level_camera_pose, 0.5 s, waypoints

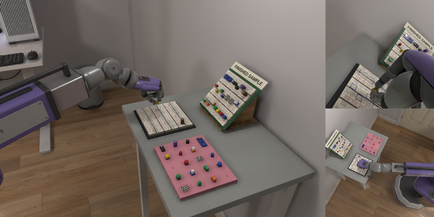R -31 514 818, 24 96 11, 90 -26 34, 0, tips 16 41 122, 16 63 122, 6 34 78, -8 30 72, -17 31 64. Camera 1379, 0 56 83, 100 1 0
R492628455524596511590474534000t500500500i500500500m500500500r500500500l500500500

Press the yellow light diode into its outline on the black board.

R492634457524596511590473534000t500505498i500498500m500500501r500499498l501500501
